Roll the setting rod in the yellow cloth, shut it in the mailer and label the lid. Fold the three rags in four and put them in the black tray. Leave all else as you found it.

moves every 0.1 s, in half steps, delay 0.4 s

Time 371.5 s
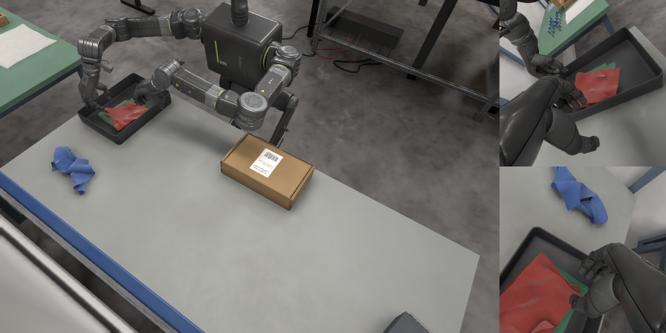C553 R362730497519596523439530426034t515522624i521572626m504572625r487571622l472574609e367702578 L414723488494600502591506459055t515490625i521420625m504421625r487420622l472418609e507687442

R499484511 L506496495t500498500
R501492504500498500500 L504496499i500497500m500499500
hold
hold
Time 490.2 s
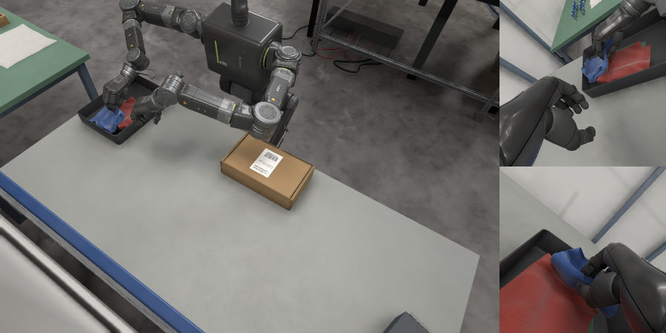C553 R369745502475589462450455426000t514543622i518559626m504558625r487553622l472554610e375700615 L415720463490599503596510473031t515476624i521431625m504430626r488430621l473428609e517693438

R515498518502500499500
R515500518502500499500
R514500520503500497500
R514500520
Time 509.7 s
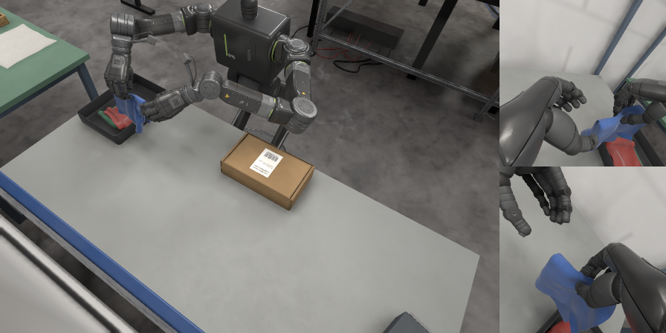C553 R401698471500600500480500402000t514543622i518558626m504557625r487552622l472553610e382691557 L425691455431553550559500581055t515488624i521419625m504418626r488418621l473416609e546694447

R500498503
hold
hold
hold
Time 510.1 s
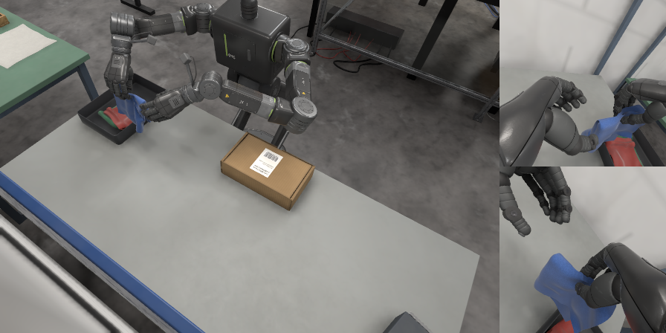C553 R401698471500600500480500402000t514543622i518558626m504557625r487552622l472553610e382691557 L425691455431553550559501581055t515488624i521419625m504418626r488418621l473416609e546694447

hold
hold
hold
hold
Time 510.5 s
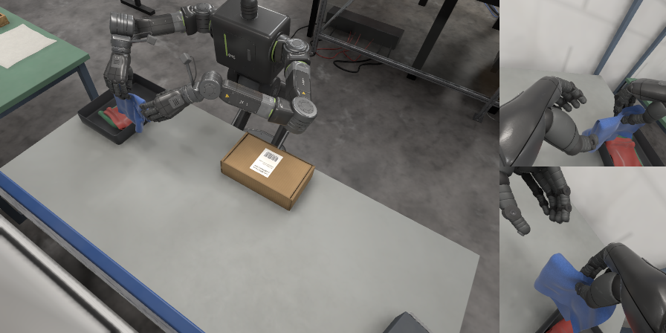C553 R401698471500600500480500402000t514543622i518558626m504557625r487552622l472553610e382691557 L425691455431553550559501581055t515488624i521419625m504418626r488418621l473416609e546694447

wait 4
L498502504
L492506509
L486512514e490498501
L483514517
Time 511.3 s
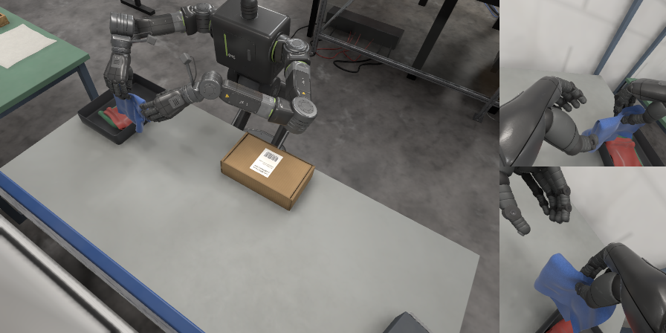C553 R401698471500600500480500402000t514543622i518558626m504557625r487552622l472553610e382691557 L425691455431553550559501581055t515488624i521419625m504418626r488418621l473416609e546694447

L480514517
L480514517
L480514517
L480516517
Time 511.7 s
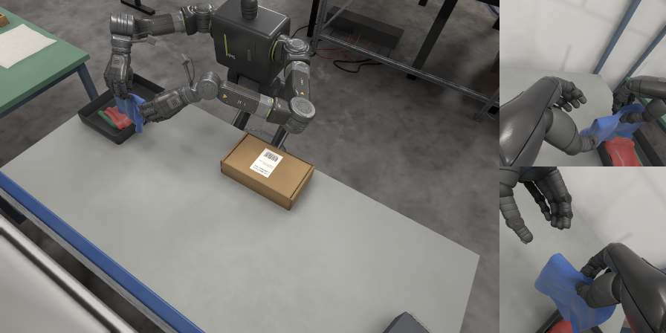C553 R401698471500600500480500402000t514543622i518558626m504557625r487552622l472553610e382691557 L422693457431553550559501581055t515488624i521419625m504418626r488418621l473416609e545695447

L479516518
L481516518
L481516518
L483516517
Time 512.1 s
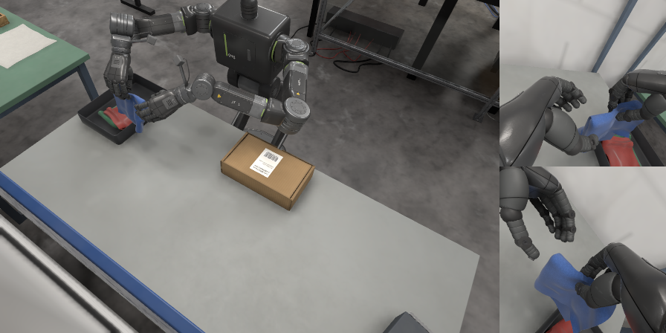C553 R401698471500600500480500402000t514543622i518558626m504557625r487552622l472553610e382691557 L418697460431553550559501581055t515488624i521419625m504418626r488418621l473416609e541696447

L485512513
L488506510
L495502507500498500500
hold
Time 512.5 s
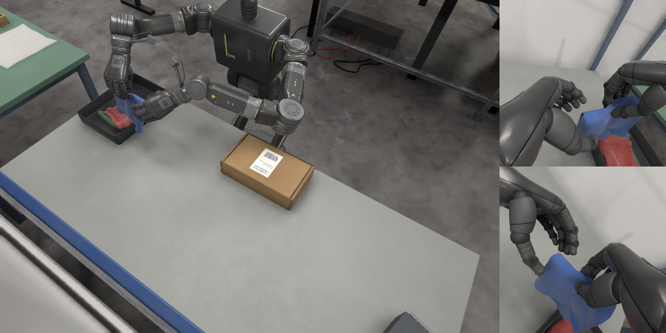C553 R401698471500600500480500402000t514543622i518558626m504557625r487552622l472553610e382691557 L413700463431553550559500581055t515488624i521419625m504418626r488418621l473416609e537698448

hold
hold
Lt500494500i500505500m500505500r500505500l500504500
hold
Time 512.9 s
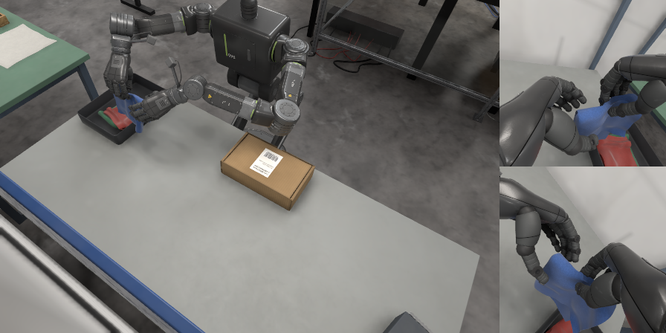C553 R401698471500600500480500402000t514543622i518558626m504557625r487552622l472553610e382691557 L411702465431553549558500581055t515488624i521419625m504418626r488418621l473416609e534699448

Li500505500m500505500r500505500l500504500
Lt500496500i500505500m500506500r500505500l500504500
Lt500496500i500505500m500506500r500505500l500504500
Li500505500m500506500r500505500l500504500
Lt500496500i500505500m500506500r500505500l500504500
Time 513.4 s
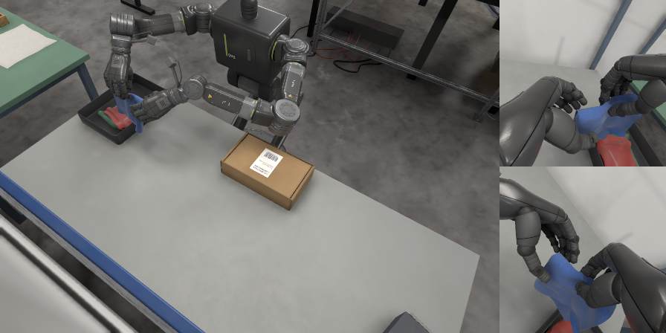C553 R401698471500600500480500402000t514543622i518558626m504557625r487552622l472553610e382691557 L411702465431553549558500581046t515483624i521423625m504422626r488422621l473419609e534699449

Lt500496500i500505500m500506500r500504500l500504500
Lt500496500i500505500m500506500r500504500l500504500
Lt500496500i500505500m500506500r500504500l500505500
Lt500496500i500505500m500506500r500504500l500505500
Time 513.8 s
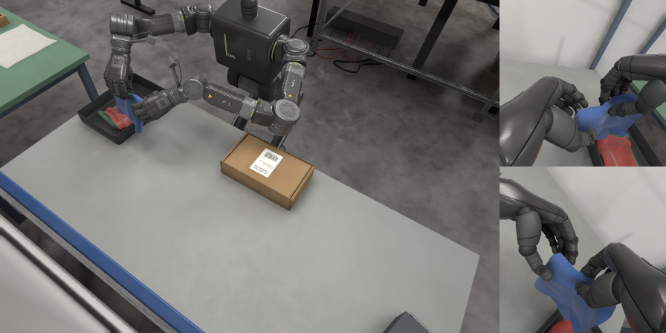C553 R401698471500600500480500402000t514543622i518558626m504557625r487552622l472553610e382691557 L411702465431553549558500581036t515479624i521428625m504429626r488428621l473424609e534699448

Lt500496500i500505500m500506500r500504500l500505500
Lt500496500i500505500m500506500r500504500l500505500
Lt500495500i500505500m500506500r500504500l500505500
Lt500495500i500505500m500506499r500504500l500506500
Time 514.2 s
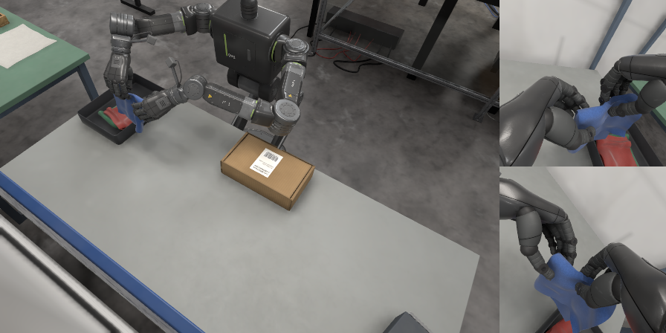C553 R401698471500600500480500402000t514543622i518558626m504557625r487552622l472553610e382691557 L411702465431553549558500581025t515475624i521434625m504436626r488433621l472429609e534699448

Lt500495500i500505500m500506499r500504500l500506500
Lt500495500i500505500m500506500r500504500l500506500
Lt500495500i500505500r500504500l500506500
Lt500495500i500506500m500505500r500504500l500506500
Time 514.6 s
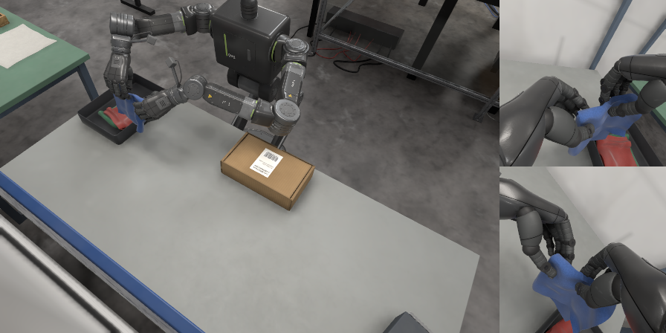C553 R401698471500600500480500402000t514543622i518558626m504557625r487552622l472553610e382691557 L411702465431553549558500581013t515470624i521440625m504444626r488438621l472436609e534699448

Lt500494499i500506499m500505499r500505500l500506500
Lt500493499i500507498r500505500l501506500
Lt500495499i500503499m500502499r500506500l501505500
Lt501483494i499508497m500505497r500507500
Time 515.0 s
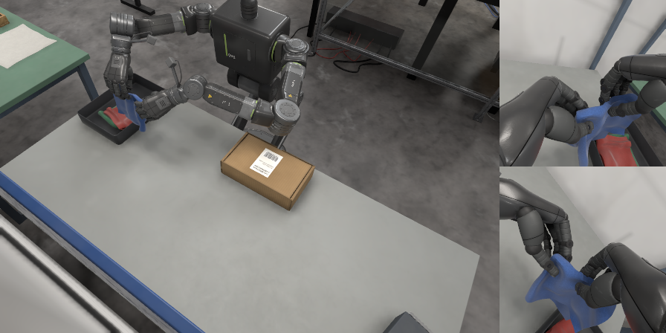C553 R401698471500600500480500402000t514543622i518558626m504557625r487552622l472553610e382691557 L411702465431553549558500581004t515466625i521446626m504449626r488442621l472443610e534699448

Lt503471488i498515494m501509495
Lt504464483i497519491m501511494
hold
Lt503463483i494517492m501512494
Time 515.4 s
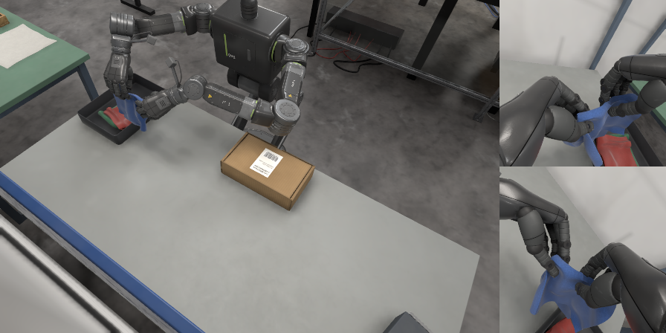C553 R401698471500600500480500402000t514543622i518558626m504557625r487552622l472553610e382691557 L411702465431553549558500581002t515466626i522449626m504451626r488449622l473450610e534699448

Li496519491
hold
hold
L503498500
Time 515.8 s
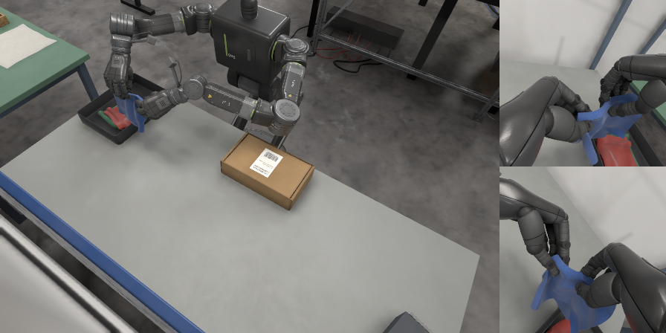C553 R401698471500600500480500402000t514543622i518558626m504557625r487552622l472553610e382691557 L411702465431553549558500581000t515465625i523450626m502450626r488453622l473451610e534699449

hold
hold
hold
hold
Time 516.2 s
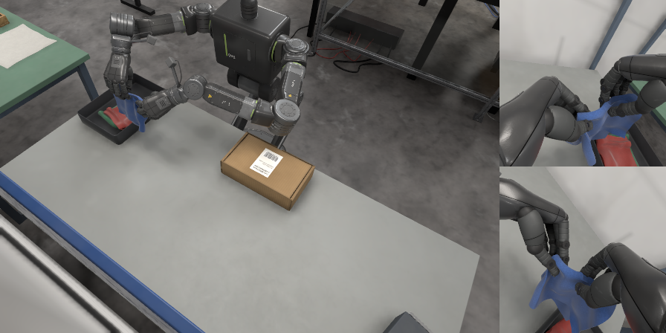C553 R401698471500600500480500402000t514543622i518558626m504557625r487552622l472553610e382691557 L411702465431553549558500581000t514464625i521449626m502451626r488453621l473451610e534699449

hold
hold
hold
hold
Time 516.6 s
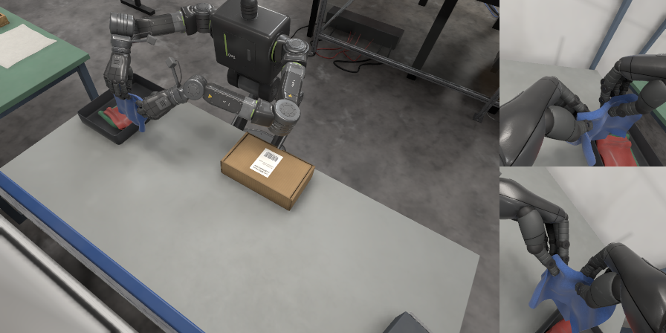C553 R401698471500600500480500402000t514543622i518558626m504557625r487552622l472553610e382691557 L411702465431553549558500581000t514464625i521449626m502451626r488453621l473451610e534699448

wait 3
Rt504521490i502484494m500494498r500502500l500503500
Rt502502498i502499498m500505500r500512501l499510501
Rt501480502i503515500m500516501r500524501l499520501
Rt500471502i501516500m500521500r501519500l499523500
Rt500470502i501521500m500518500l501518499
Rt500484501i501511500m500509500r500508499
Rt500495500l501505499
Ri500501500
Rt500501500r500502500
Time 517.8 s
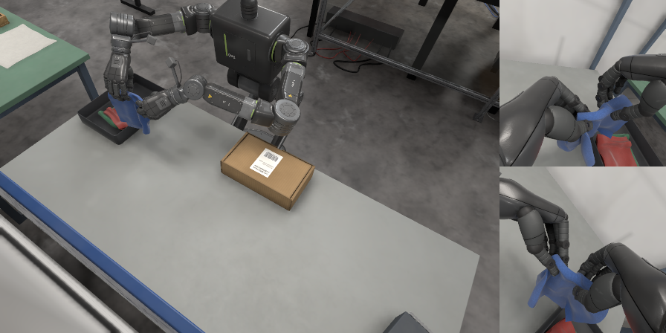C553 R401698471500600500480500402026t515529624i521569625m504571625r487572623l471571611e382691557 L411702465431553549558500581000t514464625i521449626m502451626r488453621l473451610e534699448

hold
R501496502499502498500
R498494504499504496500 L503496500499500498500
R495490507499506493500 L503496500496500495500
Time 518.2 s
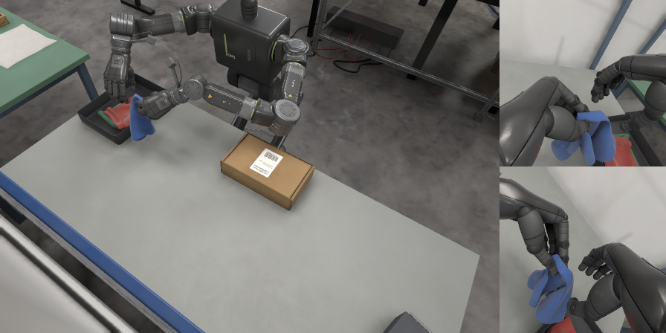C553 R401698471500600500480500402052t515513624i521580625m504580625r487579622l472582609e382691557 L411702465431553549558500581000t514464625i521449626m502451626r488453621l473451610e534699448

R491484508498508488500 L503496500495500494500
R488482510496508485500 L504496502494500492500
R486484512496508485500 L504496502493500488500
R485486513496510485500 L503494500491500486500
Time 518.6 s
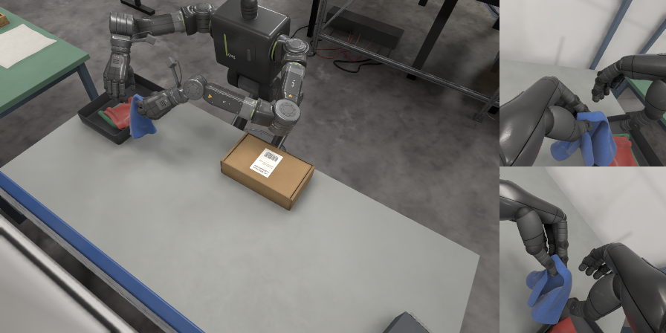C553 R400697471501600500478500402051t515514624i521580625m504580625r487580622l472582609e382691557 L411702465431553549558500581000t514464625i521449626m502451626r488453621l473451610e534699448

R485486513494510484500 L503492500491500486500
R483486514493508485500 L504492499488500486500e490466503
R483486514494508487500 L506488500488500486500
R483488514496508485500 L507486499488500486500
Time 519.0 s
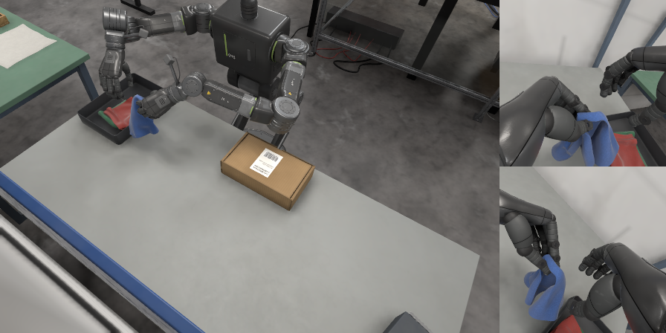C553 R398695473510599497473500404051t515514624i521580625m504580625r487580622l472582609e381692560 L411702464435560547558500581000t514464625i521449626m502451626r488453621l473451610e533696449

R485488513494508484500 L507488499490500485500
R485490513494508484500 L506488498490500485500
R485492513494508487500 L504488499490500485500
R486496512494508487500 L506488500487500485500
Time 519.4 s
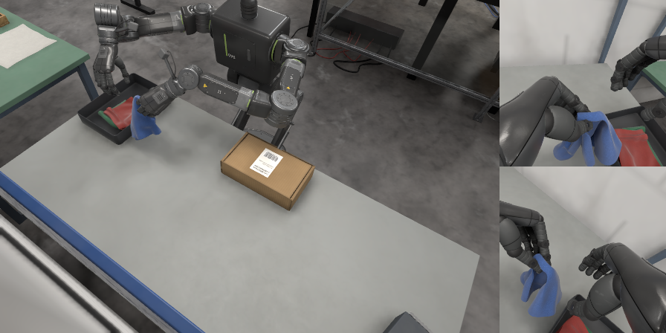C553 R394692475521597492467499406051t515514624i521580625m504580625r487580622l472582609e379693564 L412701464441569542558501581000t514464625i521449626m502451626r488453621l473451610e530689449

R489496512493506485500 L504488499488500486500
R491498511493506485500 L504490502490500485500
R491498511493506485500 L504490499490500485500
R491500508493506485500 L504490499488500486500
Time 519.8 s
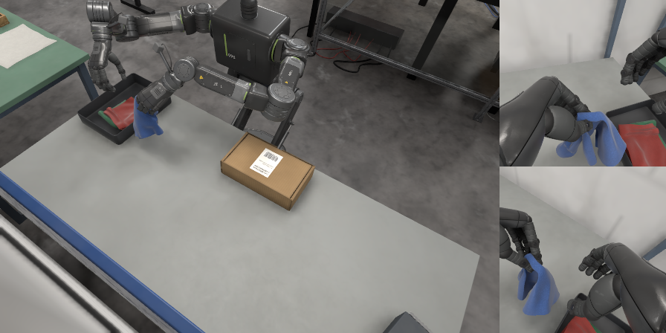C553 R391691478531594487461500408051t515514624i521580625m504580625r487580622l472582609e378695567 L413699463449578537558500581000t514464625i521449626m502451626r488453621l473451610e527684451

R491500508493504485500 L506490500488500486500
R492500509494504487500 L506490500490500485500
R492500509494506487500 L503490500490500485500
R494502508491506486500 L503492500488500486500
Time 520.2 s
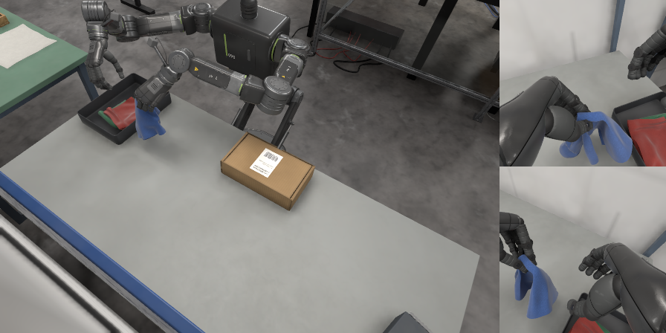C553 R388690480540589480457500410051t515514624i521580625m504580625r487580622l472582609e377698572 L414698463458586530558500581000t514464625i521449626m502451626r488453621l473451610e524678453

R494504508491506486500 L504490502488500486500
R495502507494504487500 L504492502490500488500
R497500505495504488500 L503492500491500489500e486478514
R500500503
